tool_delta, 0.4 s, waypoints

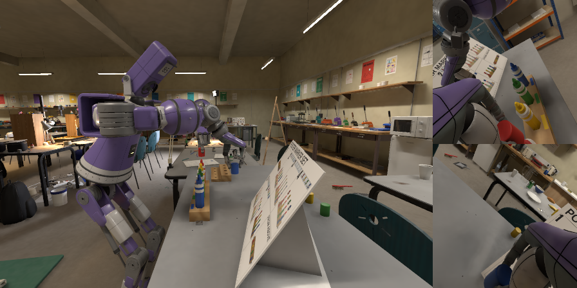R 71 196 735, 1 100 0, 97 -1 23, 14, tips 15 26 124, 16 66 125, 7 43 63, -10 42 57. L -73 160 892, 0 100 -1, -32 1 95, 14, tips 15 -26 124, 15 -65 125, 6 -44 63, -10 -42 56. Base. Camera 1181, 0 15 99, 100 1 0

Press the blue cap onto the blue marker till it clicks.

R470410452501501494487t501516496i502485495m500501500r500500500 L500500500500500500487t502482495i503517495m500500500r500501500 B500500500
